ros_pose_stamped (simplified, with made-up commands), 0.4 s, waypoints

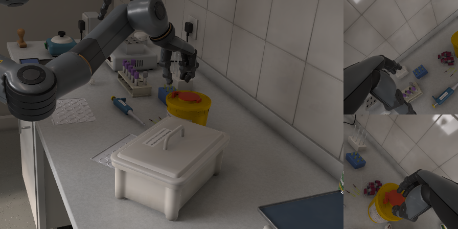R 689 -220 198, 6 1 -100, 97 23 6, 33, tips 18 26 124, 26 75 125, 6 75 125, -13 40 67. L 626 90 289, 0 0 -100, -100 0 0, 96, tips 17 13 122, 29 -106 123, 6 -107 125, -18 -107 121. Camera 170 -1308 652, 39 82 -42, 92 -39 8
right_pose: {position: {x: 0.6892, y: -0.2199, z: 0.1976}, orientation: {x: 0.618, y: 0.785, z: 0.020, w: 0.022}}
right_gripper: {position: 0.0328}
right_thumb: {thumb_x: 0.0178, thumb_y: 0.0255, thumb_z: 0.1237}
right_index: {index_x: 0.0261, index_y: 0.0748, index_z: 0.1251}
right_middle: {middle_x: 0.0056, middle_y: 0.0750, middle_z: 0.1245}
right_ring: {ring_x: -0.0131, ring_y: 0.0403, ring_z: 0.0670}
left_pose: {position: {x: 0.6258, y: 0.0898, z: 0.2888}, orientation: {x: 0.707, y: -0.707, z: 0.000, w: 0.000}}
left_gripper: {position: 0.0960}
left_thumb: {thumb_x: 0.0169, thumb_y: 0.0126, thumb_z: 0.1220}
left_index: {index_x: 0.0291, index_y: -0.1060, index_z: 0.1235}
left_middle: {middle_x: 0.0056, middle_y: -0.1069, middle_z: 0.1246}
left_ring: {ring_x: -0.0180, ring_y: -0.1070, ring_z: 0.1210}

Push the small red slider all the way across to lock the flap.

right_pose: {position: {x: 0.6365, y: -0.2325, z: 0.2550}, orientation: {x: 0.619, y: 0.785, z: 0.021, w: 0.022}}
right_gripper: {position: 0.0911}
right_thumb: {thumb_x: 0.0169, thumb_y: -0.0091, thumb_z: 0.1232}
right_index: {index_x: 0.0291, index_y: 0.1026, index_z: 0.1253}
right_middle: {middle_x: 0.0056, middle_y: 0.1032, middle_z: 0.1249}
right_ring: {ring_x: -0.0131, ring_y: 0.0404, ring_z: 0.0670}
left_pose: {position: {x: 0.6254, y: 0.0895, z: 0.2888}, orientation: {x: 0.708, y: -0.707, z: 0.000, w: 0.000}}
